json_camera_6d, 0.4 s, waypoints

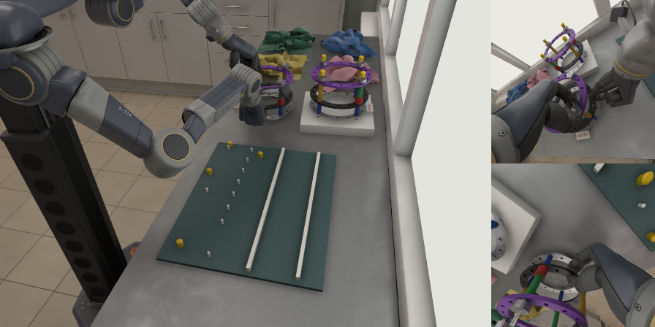R 53 -176 1176, 20 -34 92, -2 94 35, 0, tips 15 39 123, 23 54 125, 6 53 126, -10 43 56, -22 42 51. L -1 -265 1155, 3 79 62, -100 5 -1, 19, tips 16 -28 125, 24 -62 126, 6 -63 125, -10 -40 59, -21 -40 54. Base. Camera 641, -4 -79 -62
{"right": {"position": [0.053, -0.176, 1.176], "rotation": [0.979, 0.085, -0.185, -0.016, 0.937, 0.349], "gripper": 0.000, "thumb": [0.015, 0.039, 0.123], "index": [0.023, 0.054, 0.125], "middle": [0.006, 0.053, 0.126], "ring": [-0.010, 0.043, 0.056], "little": [-0.022, 0.042, 0.051]}, "left": {"position": [-0.001, -0.265, 1.155], "rotation": [0.034, 0.618, -0.786, -0.999, 0.048, -0.006], "gripper": 0.019, "thumb": [0.016, -0.028, 0.125], "index": [0.024, -0.062, 0.126], "middle": [0.006, -0.063, 0.125], "ring": [-0.010, -0.040, 0.059], "little": [-0.021, -0.040, 0.054]}, "base": [0.000, 0.000, 0.000]}

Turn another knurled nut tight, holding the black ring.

{"right": {"position": [0.053, -0.176, 1.176], "rotation": [0.979, 0.087, -0.183, -0.019, 0.938, 0.347], "gripper": 0.000, "thumb": [0.016, 0.064, 0.112], "index": [0.022, 0.045, 0.122], "middle": [0.004, 0.028, 0.107], "ring": [-0.010, 0.043, 0.056], "little": [-0.022, 0.042, 0.051]}, "left": {"position": [0.000, -0.266, 1.155], "rotation": [-0.514, 0.549, -0.659, -0.857, -0.287, 0.428], "gripper": 0.004, "thumb": [0.015, -0.033, 0.123], "index": [0.023, -0.057, 0.125], "middle": [0.007, -0.062, 0.125], "ring": [-0.011, -0.041, 0.058], "little": [-0.021, -0.041, 0.053]}, "base": [0.000, 0.000, 0.000]}
